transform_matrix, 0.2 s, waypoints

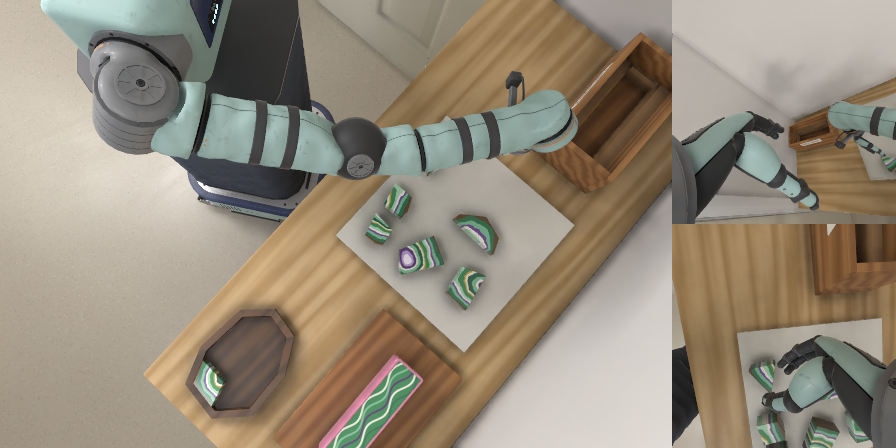R 523 -98 109, -78 -9 -63, 62 7 -78, 38, tips 12 14 105, 18 65 105, 3 65 105. L 478 16 499, 0 0 -100, -100 0 0, 81, tips 13 10 103, 18 -89 104, 3 -90 105. Base. Camera 356 -422 1041, -4 14 -99, 98 21 -1
right matrix: -0.109 0.622 -0.775 0.523 0.994 0.068 -0.085 -0.098 0.000 -0.780 -0.626 0.109; gripper: 0.038; thumb: 0.012 0.014 0.105; index: 0.018 0.065 0.105; middle: 0.003 0.065 0.105
left matrix: 0.002 -1.000 -0.005 0.478 -1.000 -0.002 0.001 0.016 -0.001 0.005 -1.000 0.499; gripper: 0.081; thumb: 0.013 0.010 0.103; index: 0.018 -0.089 0.104; middle: 0.003 -0.090 0.105
base: 0.000 0.000 0.000

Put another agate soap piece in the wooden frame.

right matrix: -0.110 0.622 -0.776 0.523 0.994 0.068 -0.086 -0.098 0.000 -0.780 -0.625 0.109; index: 0.018 0.064 0.105; middle: 0.004 0.065 0.105
left matrix: 0.001 -1.000 -0.005 0.478 -1.000 -0.001 0.002 0.016 -0.002 0.005 -1.000 0.499
